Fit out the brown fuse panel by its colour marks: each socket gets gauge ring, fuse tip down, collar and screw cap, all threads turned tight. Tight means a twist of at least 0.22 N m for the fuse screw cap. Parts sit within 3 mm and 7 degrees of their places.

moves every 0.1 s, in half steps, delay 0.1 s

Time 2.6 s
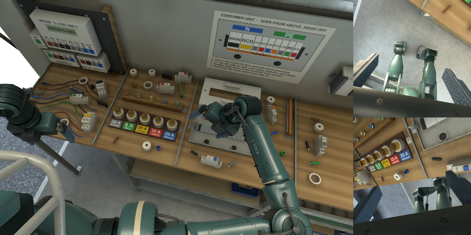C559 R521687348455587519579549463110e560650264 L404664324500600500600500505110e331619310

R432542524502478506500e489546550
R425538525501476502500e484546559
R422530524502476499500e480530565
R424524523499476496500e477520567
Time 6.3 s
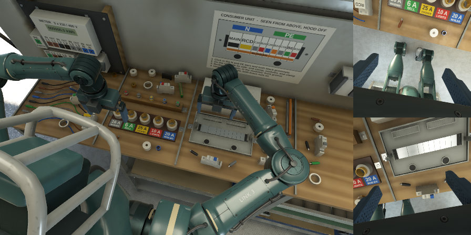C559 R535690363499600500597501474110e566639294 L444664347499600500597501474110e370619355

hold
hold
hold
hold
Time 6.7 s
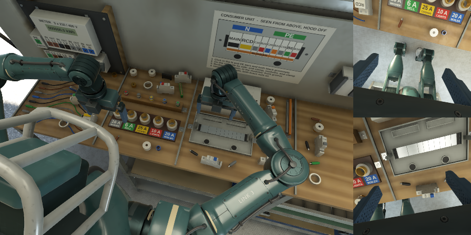C559 R534690363500600500597500475110e565639294 L443664346500600500597500475110e369619355

R503500497500500500460 L503502500500502500460
R518504488500504500460 L513514500500506500460
R539510471500508500460 L527530501500512500460
R568516450500514500460 L544550503500522500460
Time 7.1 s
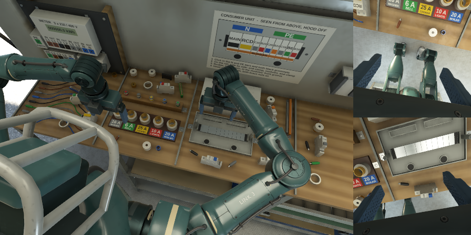C559 R537690361500600500596500473097e566640293 L445666346500600500596500472096e370620355

R592522433500520500460 L558566505500532500460
R607526422500524500460 L563574505500536500460
R610526419500524500461 L565574504500536500461
R608526418500524500500 L563574505502536499500
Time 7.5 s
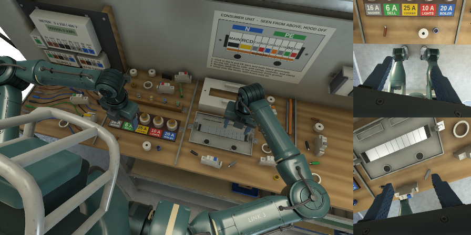C559 R559696345500600501590500457056e574644271 L458681347499600500586500448056e385628360

R611526418500524500500 L563576505502536499500e560538508
R611526418498524501500 L563576505502536499500e562536504
R610528419497524500500 L562576504500536500500e560540501
R605534423499524498500 L554580503500536500500e553544499
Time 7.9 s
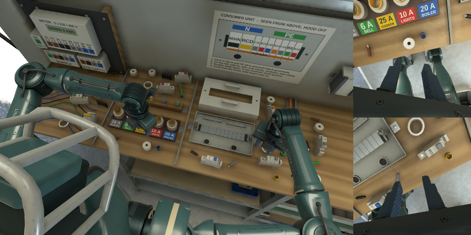C559 R582701328499600500582500442035e576647253 L471697348499600500569500428035e398637361

R597544429499524498500 L542586505499534498500
R571570448500520500500 L527590504500528497500
R540592470500516500500 L514592502502522499500
R517588489 L506576501
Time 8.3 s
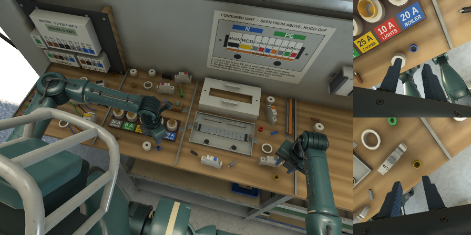C559 R597715316500600500572500431035e575649246 L478716349500600500552500415035e405648361

R503564497 L501554502500504500500
R498534501 L498528501
hold
L500500500
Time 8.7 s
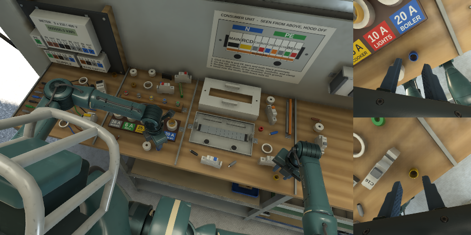C559 R598724316500600500571500430035e575650247 L478723349500600500551500414035e406652360

hold
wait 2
R502516499 L500514497
R502532496500502500500 L500530497e506510498
R502544496 L500544497
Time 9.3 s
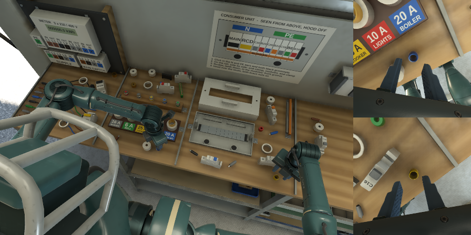C559 R598727316500600500571500430035e575650247 L478726348500600500551500414035e406653360

R502544499 L500546497
R500536500 L502538499
R500526500500500500465 L500526500502502499465
R502514499 L500514500
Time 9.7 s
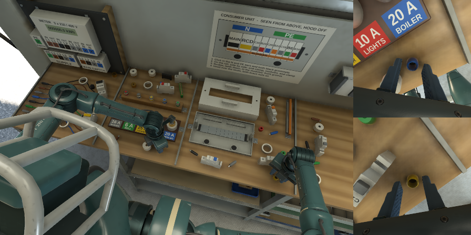C559 R598734315500600500571500429035e576651249 L478733348500600500551500414034e407657360

L500506500500500500500
hold
hold
R500480500 L500482500
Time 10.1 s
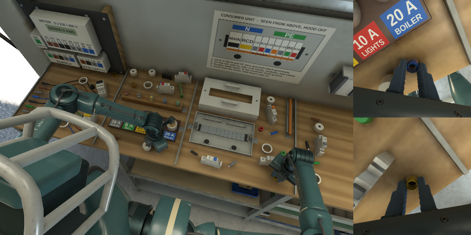C559 R598735315500600500571500429020e576651250 L478735348500600500550500414019e407658359

R500452500 L500456500
R500416500 L500422500
R497392500 L499400498500498500500e492440506
R488390504500496500500 L494392502500490500500
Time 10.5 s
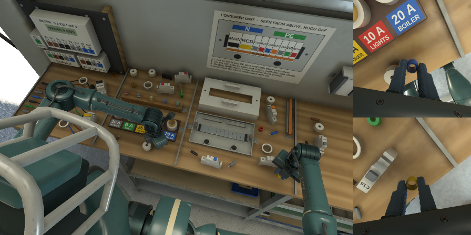C559 R598720315500600500571500429020e575649245 L478720348500600500551500414019e405650360

R472404513500492500500 L484398505500478500500
R439438529500490500500 L457428517498472501500
R408470546500490500500 L430458528498468501500
R389492556498488501500 L409484537500466500500
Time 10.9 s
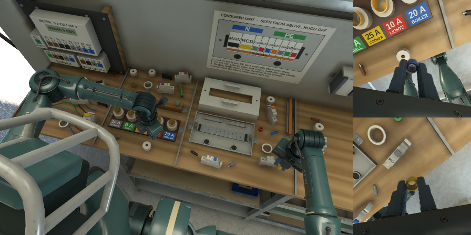C559 R586706321500600500575500434020e575648246 L470705351500600500566500425019e396642362

R382498561500488500500e504490556 L401494539500464500500e398486500
R380502561500488500500e503488567 L396500540500464500500
R378500562500488500500e499488575 L396500540500464500500
R377502561498486501500 L397502542498464501500
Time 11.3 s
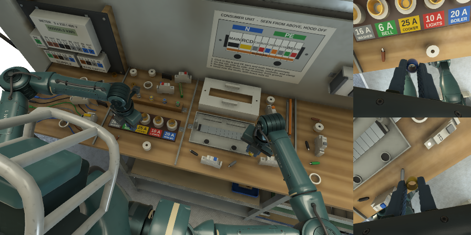C559 R565705332501600500580499440020e576647256 L451704358501600500581500442019e379640362

R378500560501486502500 L397502542498462501500
R378500560501488502500 L398502539498464501500
R378500560501488502500 L404500537501466502500
R378498562500488500500e461490608 L423500532501476502500
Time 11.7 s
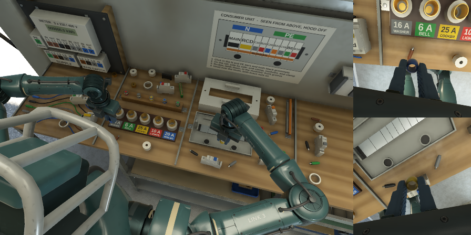C559 R539706344500600500585500447020e574646275 L430704367501600500594499465019e358641356

R380500561500488500500e451488609 L446500523500484500500
R380500561501488502500 L472500513
R380500561501488502500
R380500561501488502500 L500500500501500502500
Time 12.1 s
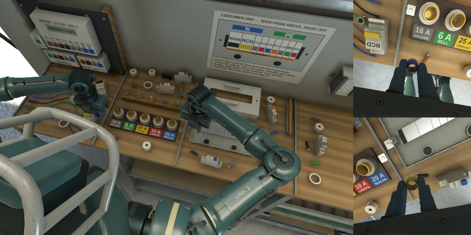C559 R511705359500600500590500456020e560645303 L420704371501600500597499475019e348642351

R380500561500486500500
R378498560500486500500
R378498560501488502500
R378500560503488500500
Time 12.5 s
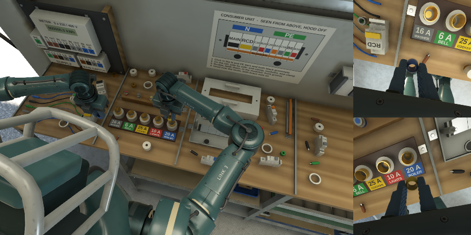C559 R488705370500600499593499464020e546645317 L420704371500600500597500475019e348641351

R383506559503488500500
R401528549500488500500
R426550539500490500500
R459560523501492502500
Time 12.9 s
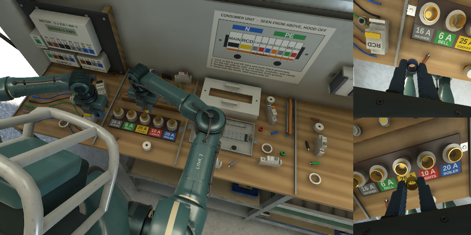C559 R466709381500600499596499472020e523647329 L420704371500600500597500475019e348641351

R486554511
R501534504
R503512500502498499500
hold
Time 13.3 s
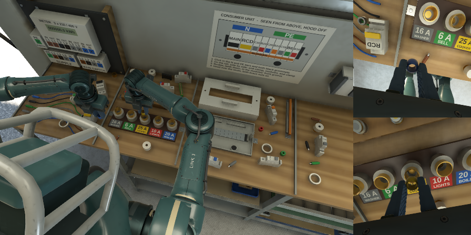C559 R462718383500600500597500474020e516653331 L420704371500600500597500475019e348641351

R500500500500500500500
R501500502
hold
R500502500
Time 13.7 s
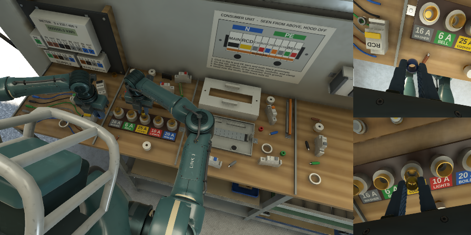C559 R462718383500600500597500474020e516653331 L420704371500600500597500475019e348641351

R500512500
R500522500
R500524500
R498520501
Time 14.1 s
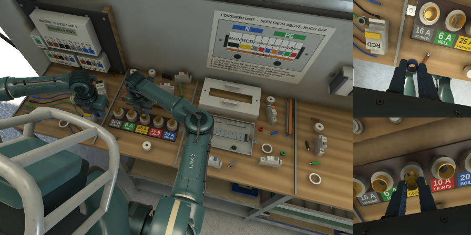C559 R462721383500600500597500474020e516654331 L420704371500600500597500475019e348642351

R498518501
R500516500
R500510500
R500504500500500500510
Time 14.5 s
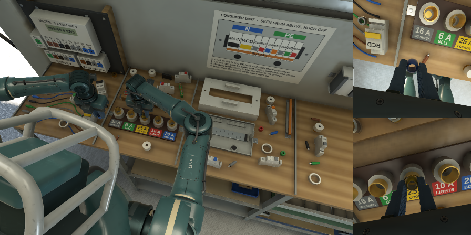C559 R462725383500600500597500474020e515656331 L420704371500600500597500475019e348641351

R500500500500500500509
hold
hold
hold
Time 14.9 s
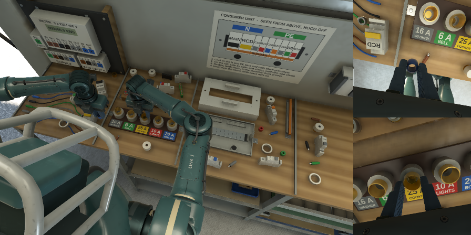C559 R462725383500600500597500474029e515657331 L420704371500600500597500475019e348641351

hold
R500478500500502500500
R502456499500504500506
R515432496500508500500
R532422489500512500500
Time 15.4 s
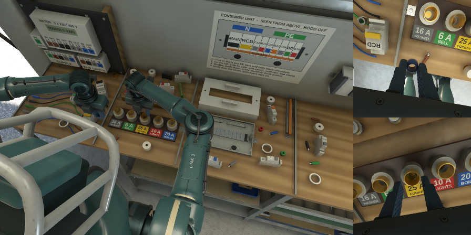C559 R462719383500600500596500473035e516654331 L420704371500600500597500475019e348641351

R567438482500516500500
R598466472500516500500e590472466 L504500499
R620490467500518500500 L524500501
R625498464500518500500 L549500504e544492523
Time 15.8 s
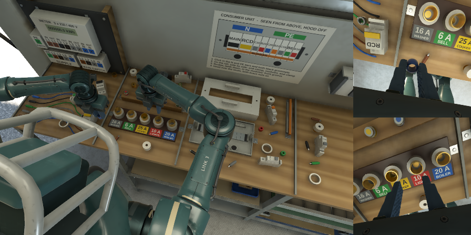C559 R478708378500600501593500462035e529647327 L421704371500600500597500475019e348642352

R628500464498518501500 L585500506e581490537
R628500464497516500500 L615500505e605494541
R628502464499516498500 L633502506e625500538
R628502464499518498500 L639502506e633506529
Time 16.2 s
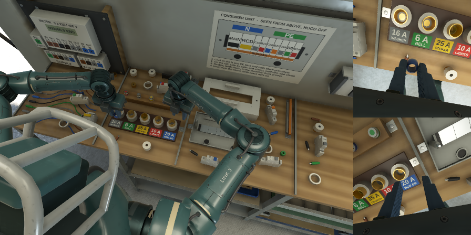C559 R508708370500600500586500449035e553646310 L444704372500600500597500475019e370640360

R628500464500518500500 L640502508e636506516
R628500464500518500500 L640502508e636508503
R628502464500518500500 L638502509e638508489
R626498465500518500500 L636504509e638510476
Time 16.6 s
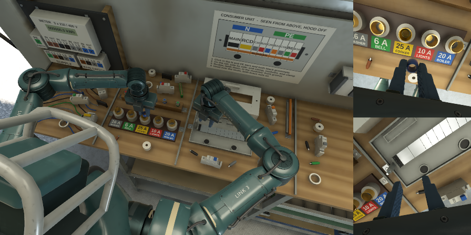C559 R535708362500600500579500438035e566646294 L473705374499600500597500475019e399642361

R628500464499518498500 L616528507
R628498464499518498500 L589550505
R626500465500518500500 L551560505
R625500464500518500500 L521554504
